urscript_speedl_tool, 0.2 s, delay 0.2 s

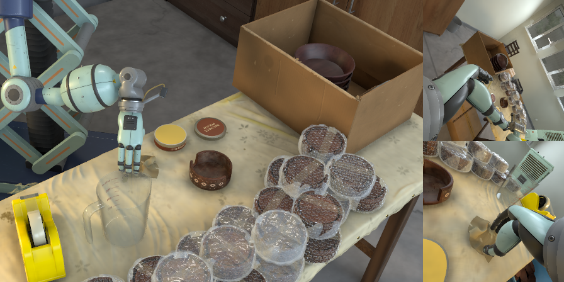R -109 1045 1093, 0 100 -3, 1 -3 -100, 42, tips 18 18 125, 21 75 126, 4 75 125, -13 76 122. L -65 697 1682, -2 12 -99, -92 -39 -3, 96, tips 15 12 123, 21 -106 124, 4 -106 125, -13 -107 122. Camera 1061, 6 66 75, 100 -9 0

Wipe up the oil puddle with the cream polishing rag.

speedl(in_tool([-0.007, 0.016, 0.001, 0.01, 0.02, -0.03]), a=5) # right
rq_move(146) # right
set_thumb([0.000, 0.000, 0.000]) # right
set_index([0.000, 0.000, 0.000]) # right
set_middle([0.000, 0.000, 0.000]) # right
set_ring([0.000, 0.000, 0.000]) # right
speedl(in_tool([0.000, 0.000, 0.000, 0.00, 0.00, 0.00]), a=5) # left
rq_move(0) # left
set_thumb([0.000, 0.000, 0.000]) # left
set_index([0.000, 0.000, 0.000]) # left
set_middle([0.000, 0.000, 0.000]) # left
set_ring([0.000, 0.000, 0.000]) # left
